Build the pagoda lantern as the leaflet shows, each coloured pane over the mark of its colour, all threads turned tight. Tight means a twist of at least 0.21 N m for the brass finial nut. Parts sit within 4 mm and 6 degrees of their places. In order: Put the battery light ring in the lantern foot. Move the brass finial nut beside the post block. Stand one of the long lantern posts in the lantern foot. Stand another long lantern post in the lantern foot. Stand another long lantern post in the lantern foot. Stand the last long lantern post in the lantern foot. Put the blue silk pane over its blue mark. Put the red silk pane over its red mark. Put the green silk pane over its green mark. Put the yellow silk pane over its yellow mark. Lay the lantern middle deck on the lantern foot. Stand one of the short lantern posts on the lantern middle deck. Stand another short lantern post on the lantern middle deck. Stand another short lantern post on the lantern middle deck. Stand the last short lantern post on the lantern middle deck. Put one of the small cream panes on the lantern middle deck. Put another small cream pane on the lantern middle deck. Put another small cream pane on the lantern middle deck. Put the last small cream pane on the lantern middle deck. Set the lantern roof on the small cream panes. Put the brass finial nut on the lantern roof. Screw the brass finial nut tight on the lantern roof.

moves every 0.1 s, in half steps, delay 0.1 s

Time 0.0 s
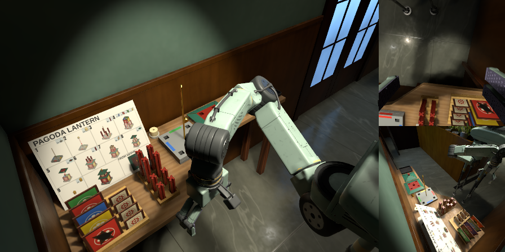C541 R509648336500600500427500431120e551613412

hold
R500494500
R500484500e500484500
R500474500e500472500
R500474500e499472502
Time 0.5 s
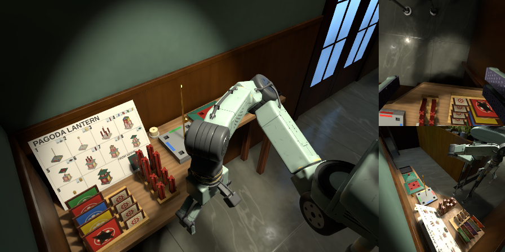C541 R509646336500600500427500431120e551612412

R500486500e500484500
hold
hold
hold
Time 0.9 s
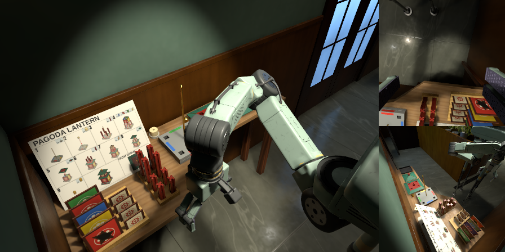C541 R509643336500600500427500431120e551608412

hold
hold
B506503500
B518508500
B532514500
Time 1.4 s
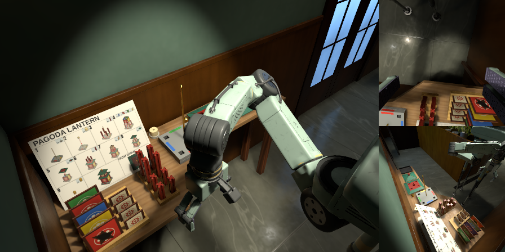C541 R507643336499600500427499431120e550608412

B543519500
B550522500
B552523500
B549522500
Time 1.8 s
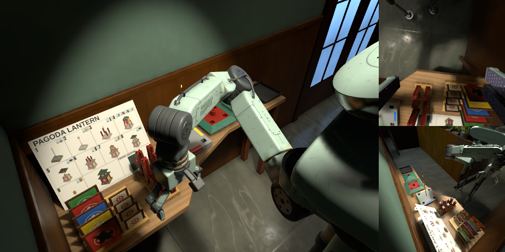C541 R488643345500600500427500431120e533608419

B541519500
B529513500
B515507500
hold
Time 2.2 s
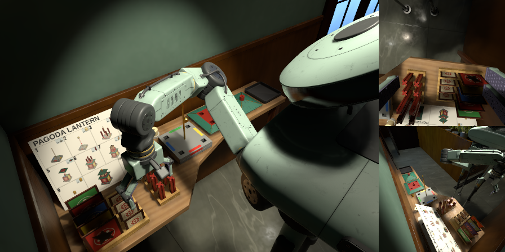C541 R471643351500600500427500431120e514608427

hold
hold
hold
hold
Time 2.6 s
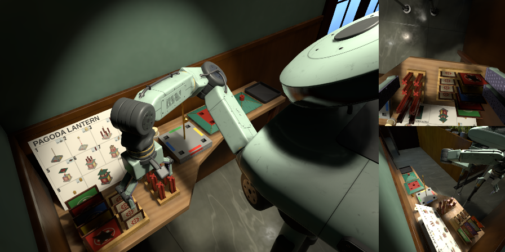C541 R471643351500600500427500431120e514608427

hold
R502506520502500501460
R501514540503502502460
R503518558504502505460
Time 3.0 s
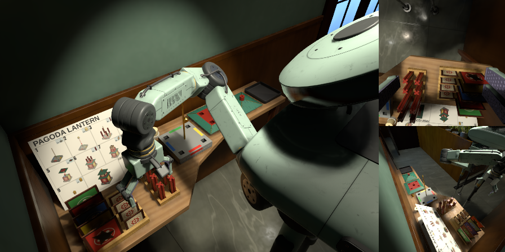C541 R472644354499600501427500431117e514608428

R502522567506502506460
R503528581508504507460e570516530
R503530593509504508460e591504527
R505532601511504509500e592512525
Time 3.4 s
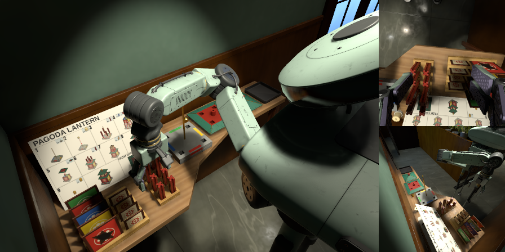C541 R472650370495600505425499433084e525614434

R503532600511504509500e593506516
R500532600511504509500e589508511
R503532600510504506500
R502532599509504508500e574518505
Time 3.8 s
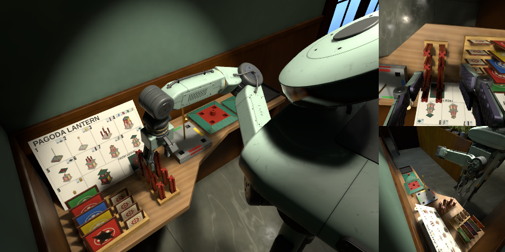C541 R472657392489599513424499436058e546616439

R500534600511504509500e579502496
R500532600512504507500e564514499
R499532599511504509500e551528500
R498534601511504509500e547532500
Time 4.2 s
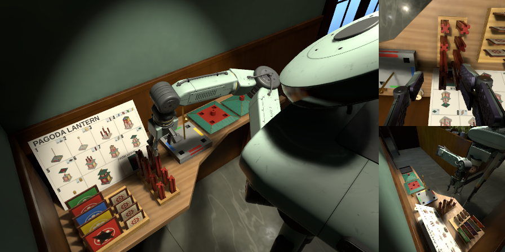C541 R472664414484597520422500438058e561620440

R497532603511506509500
R495532602511506509500
R493532598512504507500
R490534599512504507500
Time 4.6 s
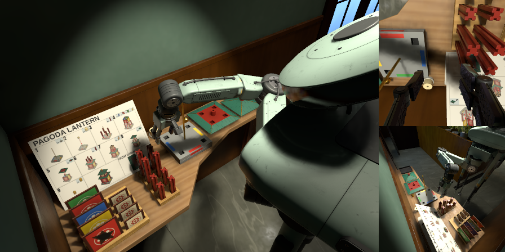C541 R471671436479594528420500441058e570628440

R487534599511504509500
R482532601513504510500
R476532598514504508500
R464534591512504507500
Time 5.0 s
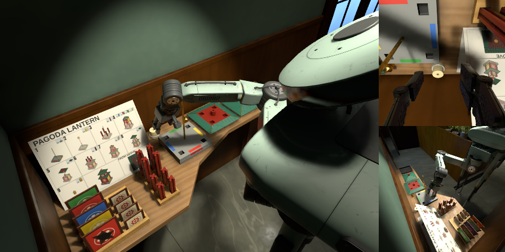C541 R468679458475590536418500443058e573635440

R453540586512504507500
R450550580513506510500e462530510
R453560570513506510500
R462570559512504507500
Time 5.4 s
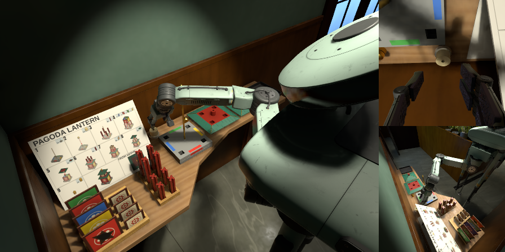C541 R459688477472585544416500446058e567642442

R469572544512502507500
R477556526509502508500
R486536512e496520500
R493516503
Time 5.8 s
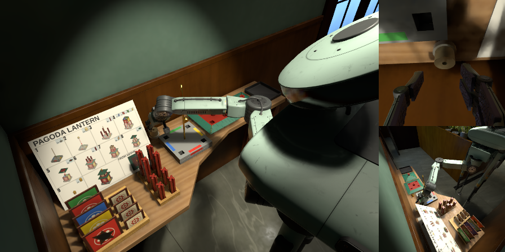C541 R454702485469581550415500448058e563652443

hold
hold
hold
R495512504
R491526507502500501500
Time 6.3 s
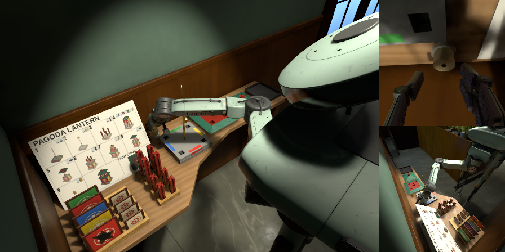C541 R454703485469580551415500448058e562652443

R489538510
R491540511
R495532509
R497516505500500500470
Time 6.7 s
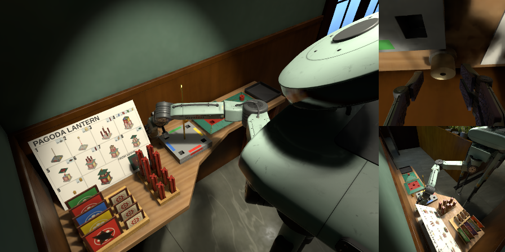C541 R452710487469580551415500448058e560657443

R499508502
R500506500
Re497494501
hold
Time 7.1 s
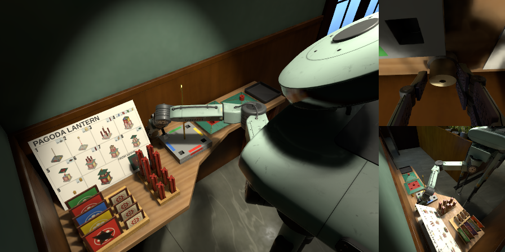C541 R451713488469580551415500448042e560658443

hold
hold
R500486500
R500468500
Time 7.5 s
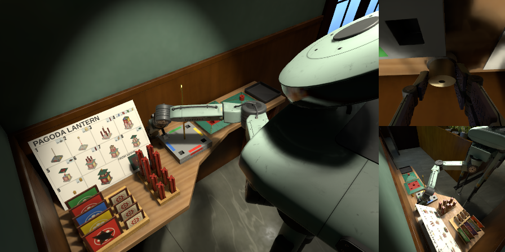C541 R451713488469580551415500448041e560657443

R500442500
R500420500e502454504
R503404499
R503396499
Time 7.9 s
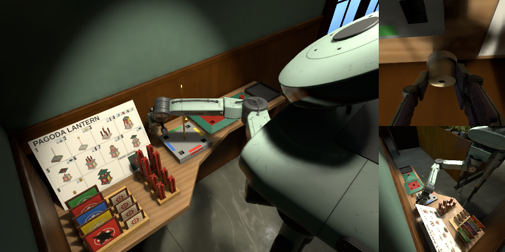C541 R451701488468580551415500448040e560651443

R505392499e503444499
R507392497e497438498
R509394496e500440496
R509394496
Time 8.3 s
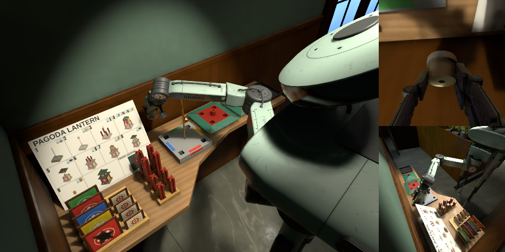C541 R453678488469580551415500448040e561639443

R515394495
R517396491e503446490
R522394490
R528398489
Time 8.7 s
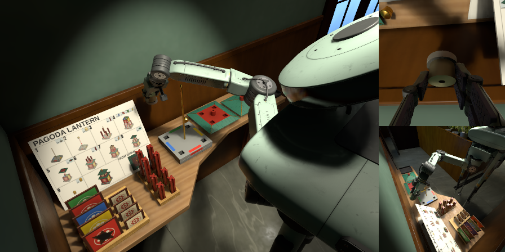C541 R456655486468580551415500448040e562628441

R536404487e515456486
R544408482e525454482
R558416474e540462480
R572430469e553470478
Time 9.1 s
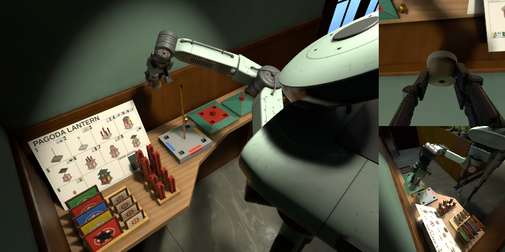C541 R463634483468580551415500448040e565618438

R583446466e564480475
R587462464e569492474
R584484464e570508477
R570506469e561516480
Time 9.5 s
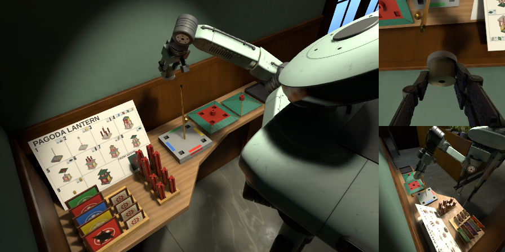C541 R481621475468580552415500448040e580614433

R545522483
R520528493
R505520499
hold
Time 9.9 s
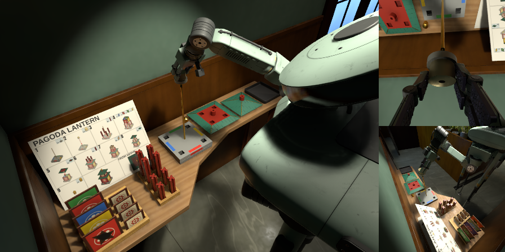C541 R491624471468580551415500448040e589618430

hold
hold
R498504499
R497510498
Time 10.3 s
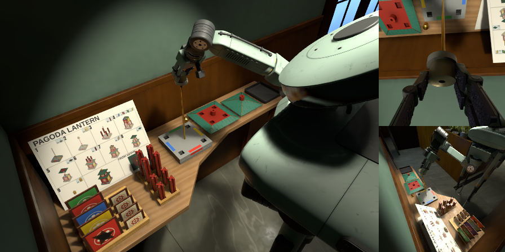C541 R491625471469580551415500448040e590618430

R497518498
R498522499
R500516500
hold
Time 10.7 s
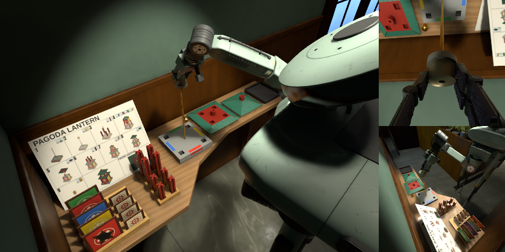C541 R491629471469580551415500448040e590620431

hold
hold
R500514500
R500534500
R500558500e516530500
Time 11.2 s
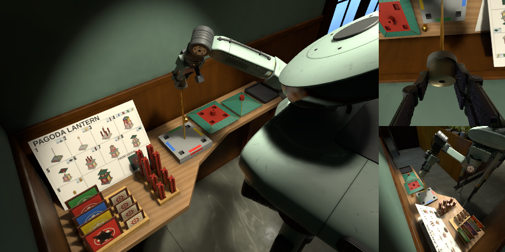C541 R491630471469580551415500448040e590621431

R500578500e519538500
R502590501e519546500
R502594501e519550500
R500594500e514548499
